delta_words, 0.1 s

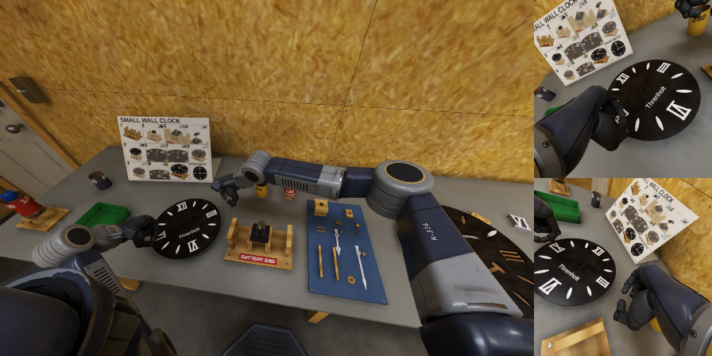R -141 501 390, -16 98 -15, -66 1 75, 5, tips 17 30 107, 18 57 108, 7 44 74, -10 40 66, -21 39 59. L -364 555 278, 21 98 1, 9 -1 -100, 0, tips 17 -39 106, 19 -51 108, 6 -44 68, -10 -41 61, -21 -40 55. Base. Camera 634, 0 70 71, 100 0 0

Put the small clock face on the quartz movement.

R left 13 down 25 away 10 tipnear 1 cw 7 tipleft 2 close 5t500504500i500495500m500500500r500500499l500500500 L left 19 down 11 away 4 ccw 9 tipright 1 open 1t501498500i501501499m500500500r500500500l500500500 B500500500
